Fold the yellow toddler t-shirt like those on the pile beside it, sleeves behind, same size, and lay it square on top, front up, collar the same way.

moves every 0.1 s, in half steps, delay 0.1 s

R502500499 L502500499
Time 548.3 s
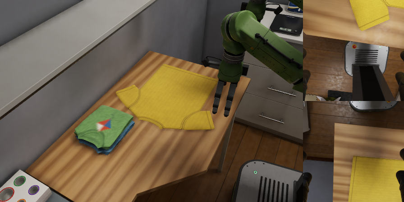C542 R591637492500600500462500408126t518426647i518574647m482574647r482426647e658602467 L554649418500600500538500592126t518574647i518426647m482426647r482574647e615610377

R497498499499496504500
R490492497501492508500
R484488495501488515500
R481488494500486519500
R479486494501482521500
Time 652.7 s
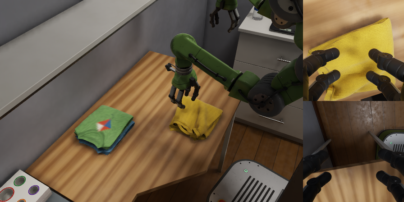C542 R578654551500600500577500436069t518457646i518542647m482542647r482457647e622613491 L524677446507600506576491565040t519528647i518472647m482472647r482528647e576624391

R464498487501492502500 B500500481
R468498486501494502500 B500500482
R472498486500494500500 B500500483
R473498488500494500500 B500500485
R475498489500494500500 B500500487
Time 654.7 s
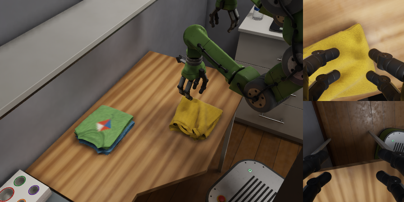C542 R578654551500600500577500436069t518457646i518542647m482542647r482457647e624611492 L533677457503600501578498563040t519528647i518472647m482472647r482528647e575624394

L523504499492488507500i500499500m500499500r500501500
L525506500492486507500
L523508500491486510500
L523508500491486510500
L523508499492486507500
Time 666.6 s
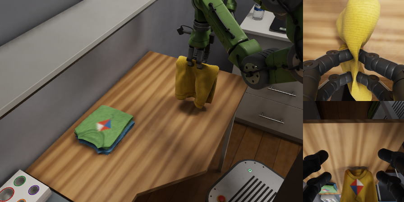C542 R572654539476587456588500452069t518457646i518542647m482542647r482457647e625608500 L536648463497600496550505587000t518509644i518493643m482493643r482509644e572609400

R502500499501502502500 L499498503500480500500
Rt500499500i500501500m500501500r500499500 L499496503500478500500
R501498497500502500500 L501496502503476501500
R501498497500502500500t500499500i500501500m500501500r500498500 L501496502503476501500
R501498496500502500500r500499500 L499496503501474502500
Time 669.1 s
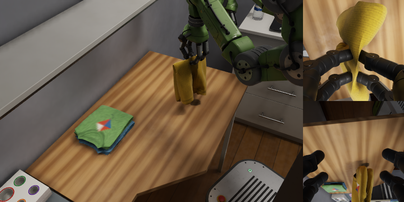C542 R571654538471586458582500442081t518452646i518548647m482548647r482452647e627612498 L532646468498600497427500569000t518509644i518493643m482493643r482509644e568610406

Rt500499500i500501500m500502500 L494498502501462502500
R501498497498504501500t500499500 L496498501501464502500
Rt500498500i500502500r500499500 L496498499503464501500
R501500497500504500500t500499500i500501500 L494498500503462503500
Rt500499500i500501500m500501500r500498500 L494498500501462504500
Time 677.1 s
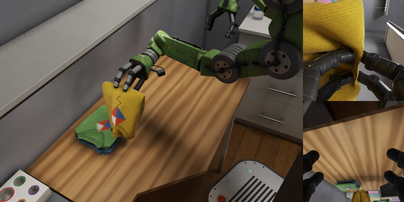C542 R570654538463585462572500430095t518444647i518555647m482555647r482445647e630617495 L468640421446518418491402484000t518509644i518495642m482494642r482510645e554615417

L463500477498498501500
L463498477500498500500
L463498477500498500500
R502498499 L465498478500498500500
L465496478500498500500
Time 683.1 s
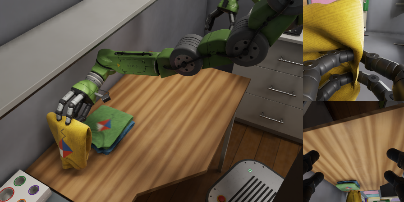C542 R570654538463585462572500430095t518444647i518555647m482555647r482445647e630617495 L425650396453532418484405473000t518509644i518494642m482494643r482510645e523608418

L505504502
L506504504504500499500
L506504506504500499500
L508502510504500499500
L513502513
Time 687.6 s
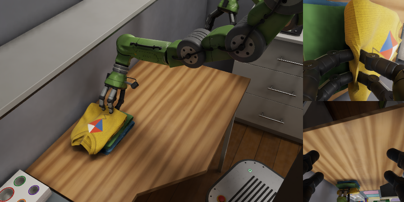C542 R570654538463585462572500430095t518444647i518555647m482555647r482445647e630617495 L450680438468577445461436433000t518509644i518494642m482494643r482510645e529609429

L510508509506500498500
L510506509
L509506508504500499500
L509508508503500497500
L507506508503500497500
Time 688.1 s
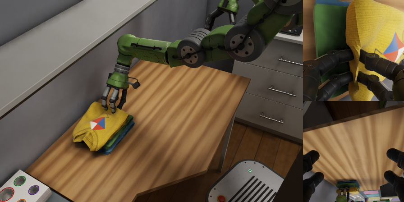C542 R570654538463585462572500430095t518444647i518555647m482555647r482445647e630617495 L451682441469579447461439432000t518509644i518494642m482494643r482510645e530609430

L505504509504500499500
L506504506504500499500
L506504506504500499500
L506504506504500499500
L506502506504500499500
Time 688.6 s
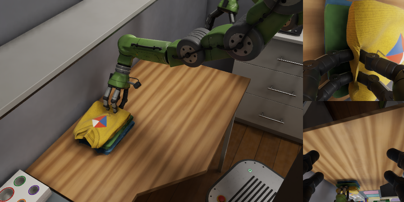C542 R570654538463585462572500430095t518444647i518555647m482555647r482445647e630617495 L452684443471581449459442430000t518509644i518494642m482494643r482510645e529609430

L505502502
hold
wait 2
L504500501
L505500502
L505500502
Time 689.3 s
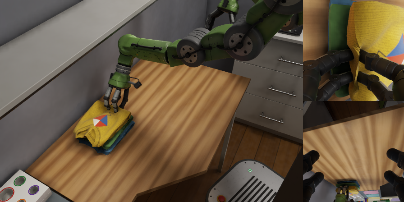C542 R570654538463585462572500430095t518444647i518555647m482555647r482445647e630617495 L453685444471582450459443429000t518509644i518494642m482494643r482510645e529609431

L506502504
L506502504
L506502504
L504502505
Lt501473483i500534476m500535475r500461472
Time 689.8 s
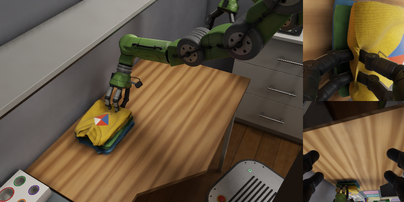C542 R570654538463585462572500430095t518444647i518555647m482555647r482445647e630617495 L454685445471582450459442429000t518509644i518494642m482494643r482510645e530609431

L503500501t501474485i500533478m500533477r500463475
Lt500477487i500530481m500530480r500466478
Lt500482491i500523488m500524487r500473485
Lt501484492i500520490m500521489r500476487
L502498499500500500500t501488495i500514494m500514494r500482492
Lt501498499i500501500m500501500r500495498
L502498499t500506501i500490503m500490503r500506501
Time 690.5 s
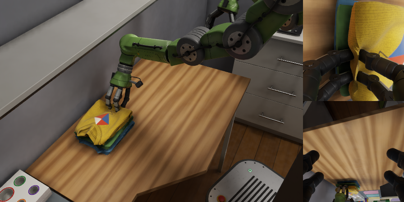C542 R570654538463585462572500430095t518444647i518555647m482555647r482445647e630617495 L454686446471582450459442429000t518510645i518494643m482493644r482510645e529609432

Lt500506501i500489503r500506501
L504498499t500509502i500485503m500485503r500509501
Li500485503m500485503
Lt500503500i500486502m500486502r500503500
Lt500501500i500487502m500487502r500502500
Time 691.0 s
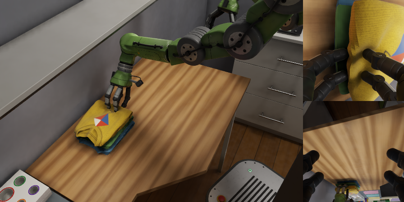C542 R571654538463585462572500430095t518444647i518555647m482555647r482445647e630617495 L454685447471582450459442429019t518520647i518485646m482484646r482519647e530609432

L501502497t500501500i500486502m500487502r500502500
Lt500503500i500486502m500486502r500503500
L501500497t500503500i500487502m500487502r500503500
Lt500503499i500488501m500488501r500503500
L503498497t500503500i500489501m500493500r500503500
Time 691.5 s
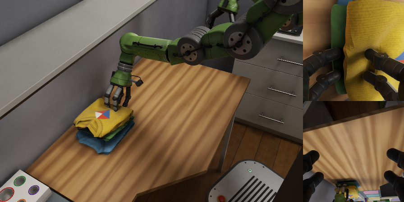C542 R571654538463585462572500430095t518444647i518555647m482555647r482445647e630617495 L454685447471582450459442429033t518523647i518474646m482470647r482523646e530608432

L502494499502500499500t500504500i500496500m500502499r500504500
L504490505i500504499m500506499
L506490506502500499500t500504500m500504500r500504500
L510490509502500499500t500502500i500504500
L508488512t500503500i500501500m500499500r500503500
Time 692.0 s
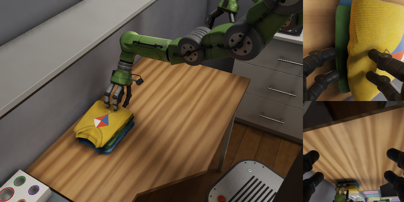C542 R570654538463585462572500430095t518444647i518555647m482555647r482445647e630617495 L455683448472583451459444429043t518528647i518470646m482471647r482528647e530609432

L508486512502500499500
L508486510t500503500i500498500m500497500r500503500
L507486508
L506486506t500502500i500497500m500497500r500503500
L506486504t500502500i500497500
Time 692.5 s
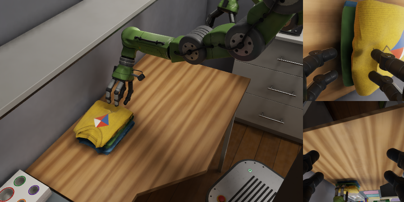C542 R570654538463585462572500430095t518444647i518555647m482555647r482445647e630617495 L457680451472583452458445428047t518532647i518469646m482468647r482532647e531608432

L506486500498500501500t500503500i500497500m500497500r500503500
L506484498496500501500i500497500
L508486497494500502500t500502500m500497500r500503500
L508486497495500504500t500502500i500498500
L509484497493500504500t500503500i500497500m500497500r500503500
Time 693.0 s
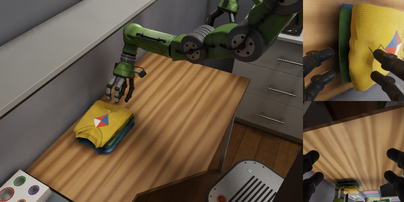C542 R570654538463585462572500430095t518444647i518555647m482555647r482445647e630617495 L458677451471582450459442430054t518535647i518465646m482465647r482535647e532608433

L509484495493498504500
L511484494492498503500t500502500i500497500m500497500r500503500
L511482494493500504500t500502500
L510482492493500504500t500503500i500497500m500497500r500503500
L512482492493500504500
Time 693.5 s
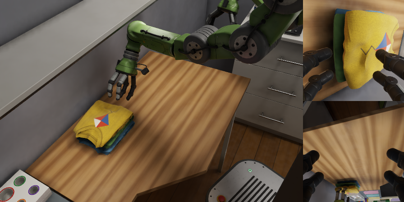C542 R570654538463585462572500430095t518444647i518555647m482555647r482445647e630617495 L460673450468577445462437433061t518539646i518462646m482462647r482538647e535608433

L510482492492500503500
L508488493494500502500
L503494497
hold
hold
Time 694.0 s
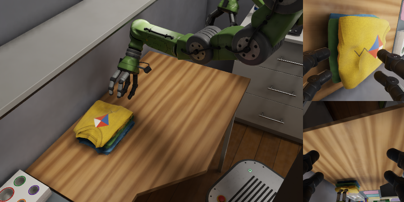C542 R570654538463585462572500430095t518444647i518555647m482555647r482445647e630617495 L461670449467574442463433436064t518540646i518460646m482460647r482540647e537608432

hold
hold
L501500497
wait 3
L497496492498500501500
L494492487495500504500
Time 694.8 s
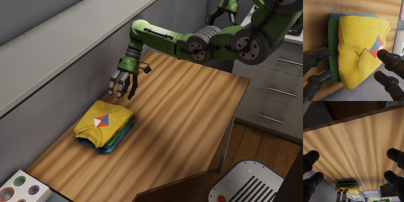C542 R570654538463585462572500430095t518444647i518555647m482555647r482445647e630617495 L461670449467574442463433436064t518540646i518460646m482460647r482540647e537608432

L490490482493500504500
L489490480491500505500
L488488479491500505500
L488488477491500505500
L485490475491500505500
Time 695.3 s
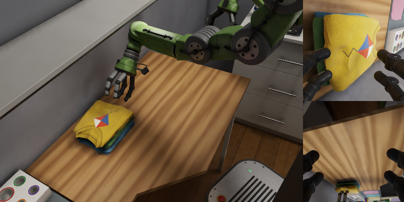C542 R570654538463585462572500430095t518444647i518555647m482555647r482445647e630617495 L458668444464569437466427440064t518540646i518460646m482460647r482540647e536608432

L485492474489500506500
L482492472491500505500
L481494468491500505500
L480496467493500504500
L482498466493500504500
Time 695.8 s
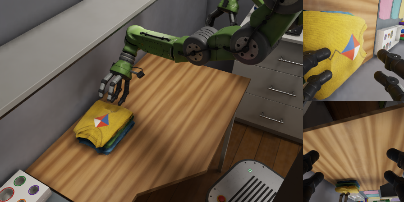C542 R570654538463585462572500430095t518444647i518555647m482555647r482445647e630617495 L453666437461562432469421447064t518540646i518460646m482460647r482540647e534608431

L480496465495500504500
L479498463497500503500
L477498463
L478498461498500501500
L478496461
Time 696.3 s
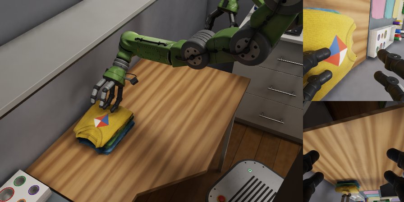C542 R570654538463585462572500430095t518444647i518555647m482555647r482445647e630617495 L447666428460559430471419449064t518540646i518460646m482460647r482540647e532609428

L478498461
L479498463
L479498463
L480498465499500503500
L481498468
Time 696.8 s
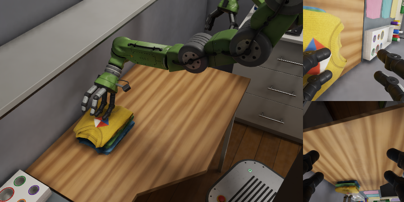C542 R570654538463585462572500430095t518444647i518555647m482555647r482445647e630617495 L441666420460558429471419450064t518540646i518460646m482460647r482540647e530610424

L481496470
L485498474
L492498482
hold
hold
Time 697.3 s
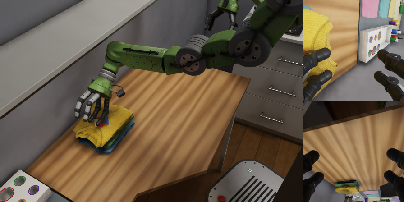C542 R570654538463585462572500430095t518444647i518555647m482555647r482445647e630617495 L437666413460558429471418450064t518540646i518460646m482460647r482540647e528610422

hold
hold
hold
L503496501
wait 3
L502502499
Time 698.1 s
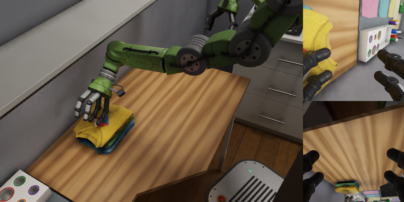C542 R570654538463585462572500430095t518444647i518555647m482555647r482445647e630617495 L437666413460558429471418450064t518540646i518460646m482460647r482540647e528610422

L502504499
L502506499
L501508497
L503510497
L504510499
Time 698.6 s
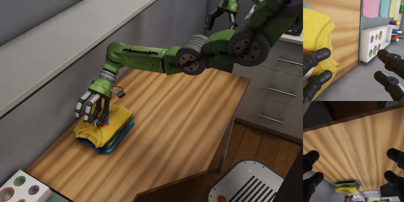C542 R570654538463585462572500430095t518444647i518555647m482555647r482445647e630617495 L437667413460558429472418450064t518540646i518460646m482460647r482540647e527610422

L502510499
L502510499
L502512499
L502512499
L502510499
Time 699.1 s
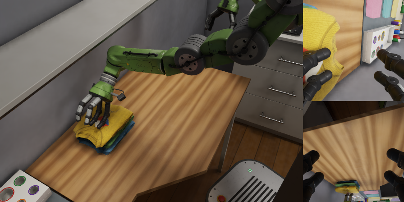C542 R570654538463585462572500430095t518444647i518555647m482555647r482445647e630617495 L437671413460557429472418450064t518540646i518460646m482460647r482540647e527610422

L504508499
L504506499
L502506499
hold
hold
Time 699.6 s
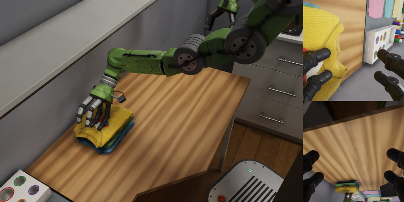C542 R570654538463585462572500430095t518444647i518555647m482555647r482445647e630617495 L437673413460558429472418450064t518540646i518460646m482460647r482540647e526610423

hold
L503500497
L503502497m500499500
L502504499
L502504499
L502504499
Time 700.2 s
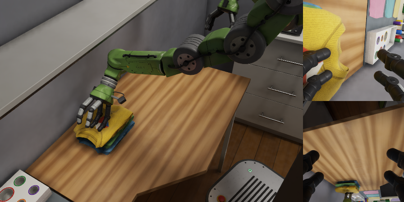C542 R570654538463585462572500430095t518444647i518555647m482555647r482445647e630617495 L437674413460558429471418450064t518540646i518460646m482460647r482540647e526610423

hold
L502494499
L504486499
L504482499i500499501
L502482499
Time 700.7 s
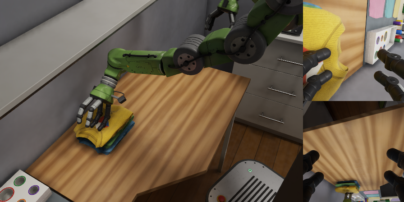C542 R570654538463585462572500430095t518444647i518555647m482555647r482445647e630617495 L437673413460558429471418450064t518540646i518460646m482460646r482540647e526610423

L503484501
L503484501
L504486501i500500499
L504488501
L505488502
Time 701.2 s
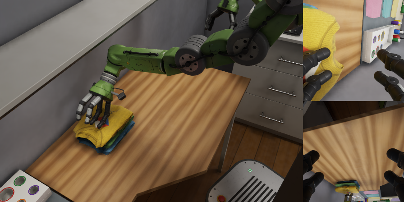C542 R570654538463585462572500430095t518444647i518555647m482555647r482445647e630617495 L437670414460558429471418450065t518540646i518459647m482459646r482540647e527610422

L506490504
L507492508
L508492512
L512494517
L515494520
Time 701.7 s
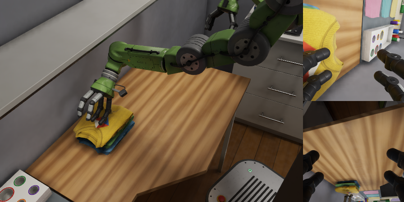C542 R570654538463585462572500430095t518444647i518555647m482555647r482445647e630617495 L438668416460558429471418450065t518540646i518459646m482459646r482540647e528610423

L516494522
L515496520
L515500520
L513500521
L513500521
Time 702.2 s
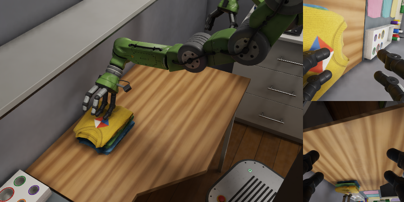C542 R570654538463585462572500430095t518444647i518555647m482555647r482445647e630617495 L442667422459558429471418450065t518540646i518459646m482459646r482540647e530610425

L515502520
L513502519
L509502514
L507504508
L505506502
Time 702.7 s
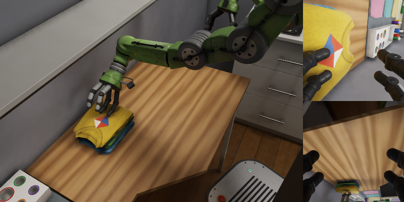C542 R570654538463585462572500430095t518444647i518555647m482555647r482445647e630617495 L444668427460557429472418450065t518540646i518459646m482459646r482540647e530610428

L504506499
L502508499
L502510499
L503510501
L504512499
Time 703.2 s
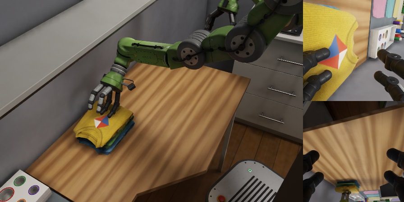C542 R570654538463585462572500430095t518444647i518555647m482555647r482445647e630617495 L445671427460557429472418450065t518540646i518459646m482459646r482540647e530610428

L502512499
L502514499
L502514499
hold
hold
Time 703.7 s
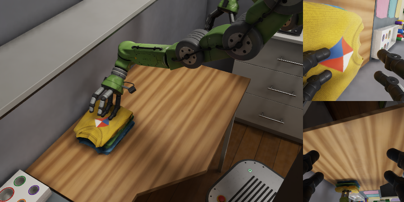C542 R570654538463585462572500430095t518444647i518555647m482555647r482445647e630617495 L445675427460557429471418450065t518540646i518460646m482459646r482540647e528610429

hold
L503500497i500499501
hold
L501498497t500501500i500498501r500501500
L501494497
L501488496t500502500i500497500m500498500r500502500
